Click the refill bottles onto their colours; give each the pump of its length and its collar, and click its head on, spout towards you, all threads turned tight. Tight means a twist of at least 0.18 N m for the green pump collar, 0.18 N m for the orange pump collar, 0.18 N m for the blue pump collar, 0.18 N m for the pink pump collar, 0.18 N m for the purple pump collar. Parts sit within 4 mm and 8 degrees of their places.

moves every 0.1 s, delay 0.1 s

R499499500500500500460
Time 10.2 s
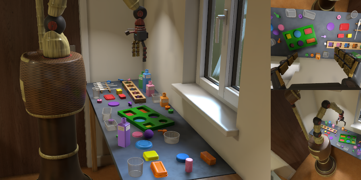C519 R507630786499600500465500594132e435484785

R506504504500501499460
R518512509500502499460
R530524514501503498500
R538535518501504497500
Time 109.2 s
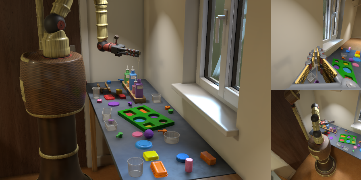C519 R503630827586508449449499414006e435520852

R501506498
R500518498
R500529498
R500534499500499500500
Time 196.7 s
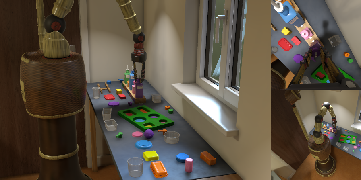C519 R505673826499600500595501470033e456512810

hold
R500499499
hold
hold
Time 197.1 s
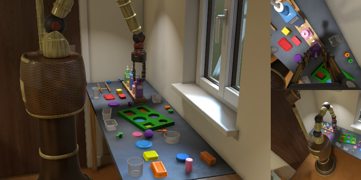C519 R505673826499600499595501470044e457512810

R499495499
R499482499500501500500
R498468500500499500503
R491459508500490500500
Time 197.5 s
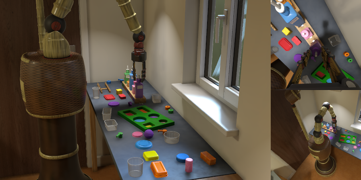C519 R505670826499600499595501470044e455510810

R482461519499478500500
R471479533498464500500
R463500543497453500500
R460511547496449500500
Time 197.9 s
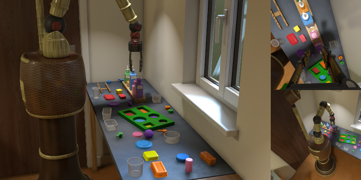C519 R498656834501600498600499500047e444500812

R461512547497448500500
R462512547498448499500
R462512547499447499500
R463512548499447498500
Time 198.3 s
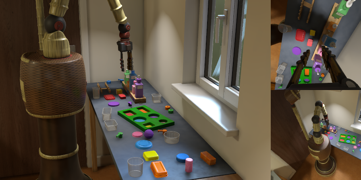C519 R482662854505600494572501569047e436501827

R466512550500448498500
R469512552501448498500
R472512554501448498500
R474512555501447498500
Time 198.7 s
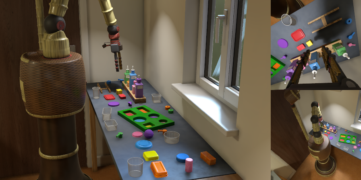C519 R467667875511599499503501600047e428505840

R476512556502448498500
R479511552503452499500
R482510548503456499500
R485512544503458499500
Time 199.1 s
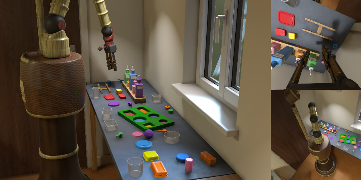C519 R456673899511599508434501575047e423510853

R486515542503460499500
R486518540503461500500
R487527537503461500500
R488538533503460500500
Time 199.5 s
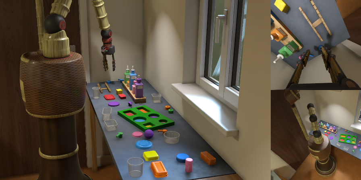C519 R449679917504599515403500524047e422518862

R491542523503471500500
R496537511
R499524502502498500500
hold
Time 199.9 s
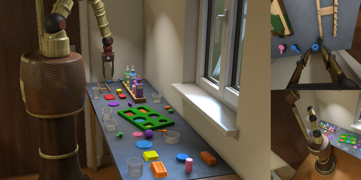C519 R446696928497598518401500484047e424536869

hold
hold
R500500499
hold
